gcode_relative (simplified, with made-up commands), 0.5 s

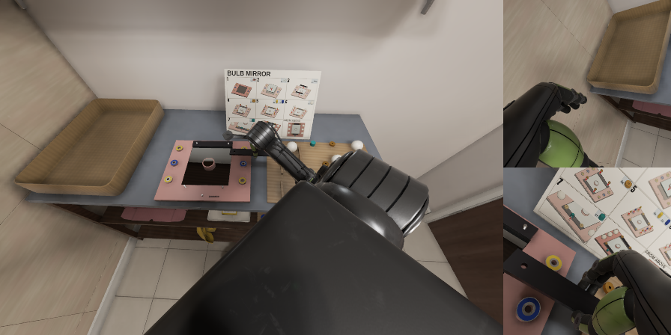R 389 -380 82, 0 0 -100, 66 -75 0, 27, tips 16 26 124, 24 68 126, 7 68 125, -10 43 56, -22 42 51. L 442 273 450, 0 0 -100, -100 0 0, 96, tips 15 12 123, 21 -106 124, 4 -106 125, -13 -107 122, -28 -104 102. Base. Head -44 55. Camera 74 -50 619, 41 -40 -82, -69 -72 0

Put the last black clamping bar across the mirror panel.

T1 G91 G1 X48.5 Y82.8 Z1.3 A0.2 B0.2 C1.0 S12.4
T2 G91 G1 X0.0 Y0.4 Z-0.1
